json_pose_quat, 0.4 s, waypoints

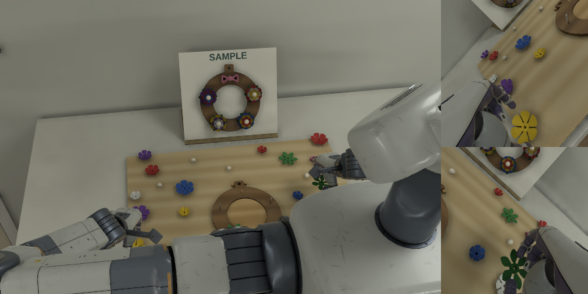R 475 -110 65, 1 0 -100, 100 7 1, 21, tips 16 21 106, 17 71 107, 6 44 70, -10 40 63, -21 39 57. L 385 400 42, 0 0 -100, -96 28 0, 37, tips 15 -11 125, 15 -83 126, 6 -44 74, -10 -40 66, -22 -39 60. Base. Camera -257 317 1006, 69 -13 -71, -16 -99 3
{"right": {"position": [0.475, -0.110, 0.065], "rotation": [0.001, 0.683, 0.731, 0.004], "gripper": 0.021, "thumb": [0.016, 0.021, 0.106], "index": [0.017, 0.071, 0.107], "middle": [0.006, 0.044, 0.070], "ring": [-0.010, 0.040, 0.063], "little": [-0.021, 0.039, 0.057]}, "left": {"position": [0.385, 0.400, 0.042], "rotation": [0.000, 0.599, -0.801, 0.002], "gripper": 0.037, "thumb": [0.015, -0.011, 0.125], "index": [0.015, -0.083, 0.126], "middle": [0.006, -0.044, 0.074], "ring": [-0.010, -0.040, 0.066], "little": [-0.022, -0.039, 0.060]}, "base": [0.000, 0.000, 0.000]}

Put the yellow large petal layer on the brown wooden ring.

{"right": {"position": [0.470, -0.012, 0.066], "rotation": [0.000, 0.697, 0.717, 0.000], "thumb": [0.016, 0.022, 0.106], "middle": [0.006, 0.044, 0.071], "ring": [-0.010, 0.041, 0.063]}, "left": {"position": [0.384, 0.400, 0.035], "middle": [0.006, -0.044, 0.075], "little": [-0.021, -0.039, 0.059]}}
